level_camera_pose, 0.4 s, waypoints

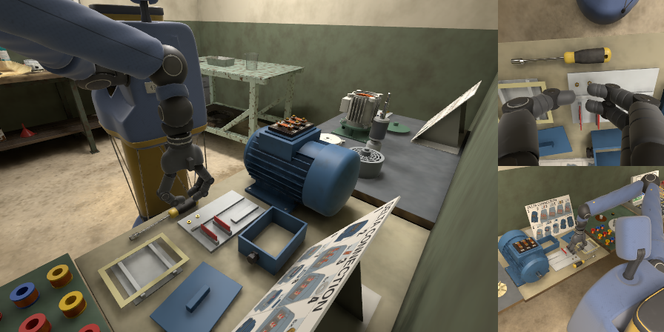R -166 447 561, 0 100 0, 76 0 65, 16, tips 0 -20 159, 15 19 160, -15 18 160. Camera 534, 1 51 86, 100 -2 0
R458612390500600500576500565016t500500500i500500500m500500500

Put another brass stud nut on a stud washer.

R457627389500600500575500566016
